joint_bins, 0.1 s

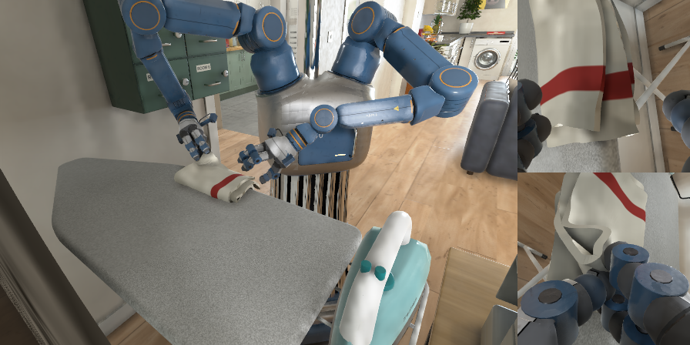R joints 59 56 -40 129 -92 -88 10, 180 -386 933, 82 29 -49, 57 -36 74, 0, tips 0 -3 114, 19 9 120, -17 4 117. L joints 26 106 47 117 -147 30 56, 279 -237 908, 1 -82 -57, -43 51 -74, 82, tips 0 53 116, 15 -51 117, -15 -51 118. Torso joints 307. Camera 958 -319 1254, -88 11 -46, 15 99 -4

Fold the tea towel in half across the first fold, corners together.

128 128 128 128 128 128 127 0 128 128 128 128 128 128 128 128 128 128 128 128 128 128 128 128 184 128 128 128 128 128 128 128 128 128 128
